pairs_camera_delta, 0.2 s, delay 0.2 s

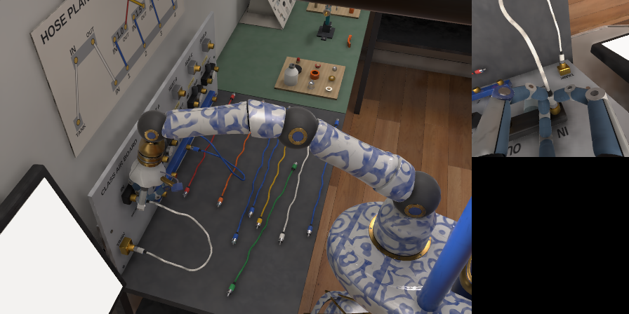R -239 118 1278, -20 75 63, -86 17 -48, 7, tips 0 -12 131, 8 9 132, -9 -6 130. Base. Camera 2029, -1 -69 -72

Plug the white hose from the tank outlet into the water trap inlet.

position x=+2 y=+2 z=+1 rotation rx=-0.3 ry=+0.1 rz=-0.2 grip=-5 thumb thumb_x=+0 thumb_y=+16 thumb_z=-10 index index_x=-19 index_y=-15 index_z=-20 middle middle_x=+20 middle_y=+0 middle_z=-16 | base forward=+1 left=+0 turn_left=+0.0
